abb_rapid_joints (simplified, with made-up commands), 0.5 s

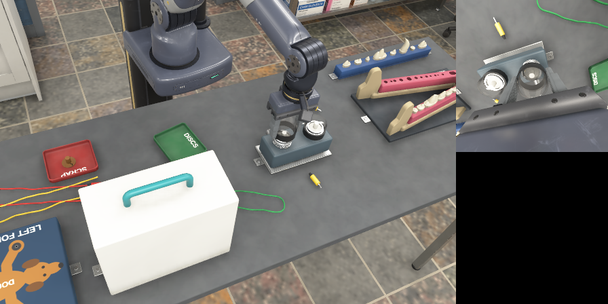R joints -5 40 66 0 75 -167, 582 47 972, -1 -1 -100, -13 -99 1, 58. Torso joints 462. Camera 1081 -496 1756, -50 38 -78, 52 85 8
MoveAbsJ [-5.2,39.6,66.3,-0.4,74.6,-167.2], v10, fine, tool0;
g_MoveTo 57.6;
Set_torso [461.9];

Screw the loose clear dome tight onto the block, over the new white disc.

MoveAbsJ [-5.4,40.0,67.3,-0.6,72.8,-167.1], v20, fine, tool0;
g_MoveTo 47.9;
